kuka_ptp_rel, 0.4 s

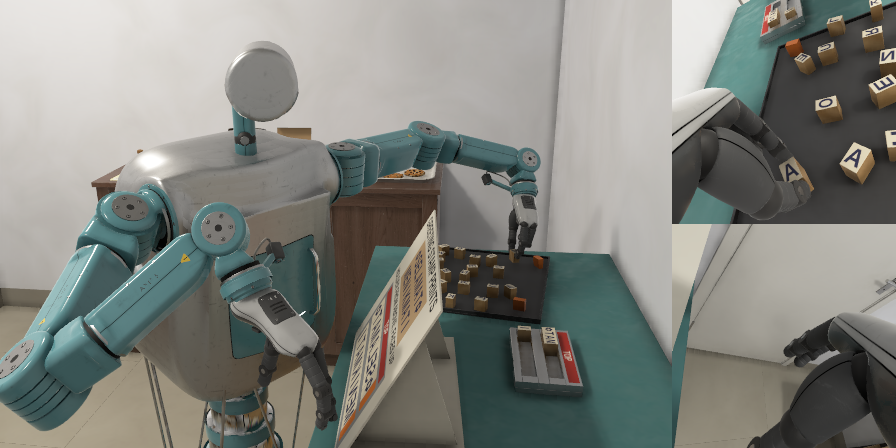R joints 66 51 -35 132 55 -107 55, 468 -238 176, 0 0 -100, 100 0 0, 96, tips 15 -12 123, 21 106 124, 4 106 125. L joints 93 101 -107 49 144 -86 -92, 239 673 44, -12 -17 -98, -82 57 0, 9, tips 15 -30 124, 15 -64 125, 6 -44 65. Torso joints 260. Base. Camera 1032 -710 650, -68 66 -32, 71 71 -3

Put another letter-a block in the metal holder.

L: PTP_REL {A1 -0.55, A2 5.78, A3 10.30, A4 13.20, A5 -6.75, A6 3.36, A7 13.61}
L: GRIP(0.0)
L: SET_middle({middle_x 0.1, middle_y -0.1, middle_z -2.4})
